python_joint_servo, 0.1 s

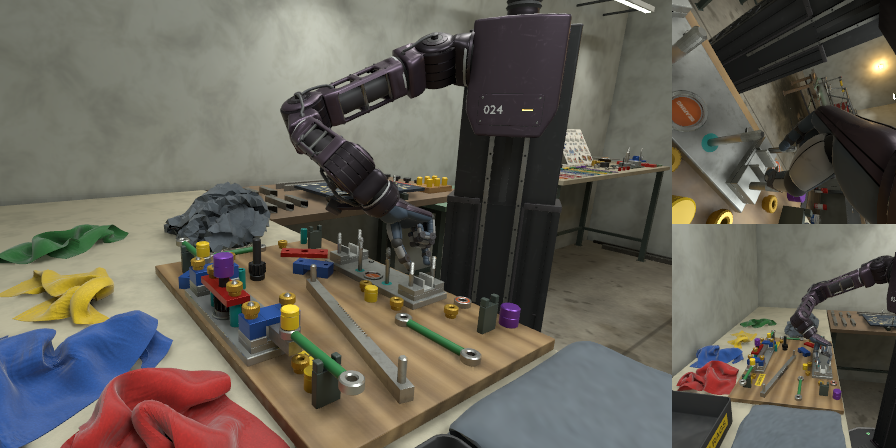R joints 54 50 -79 99 113 -72 -126, 363 -104 83, 13 40 -91, -90 44 6, 16, tips 13 19 104, 12 59 105, 5 37 53, -8 36 47, -19 35 43. Torso joints 731. Base. Camera 1037 41 319, -88 -39 -25, -41 91 3
arm.servo_j([0.941, 0.873, -1.383, 1.730, 1.967, -1.249, -2.195])
arm.gripper.move(0.016)
arm.move_thumb(0.013, 0.019, 0.104)
arm.move_index(0.012, 0.059, 0.105)
arm.move_middle(0.005, 0.037, 0.053)
arm.move_ring(-0.008, 0.036, 0.047)
arm.move_little(-0.019, 0.035, 0.043)
torso.move(0.731)
base.move(0.000, 0.000, 0.000)

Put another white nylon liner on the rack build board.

arm.servo_j([0.941, 0.873, -1.383, 1.731, 1.968, -1.250, -2.197])
arm.gripper.move(0.019)
arm.move_thumb(0.013, 0.016, 0.104)
arm.move_middle(0.005, 0.037, 0.054)
arm.move_little(-0.018, 0.035, 0.043)
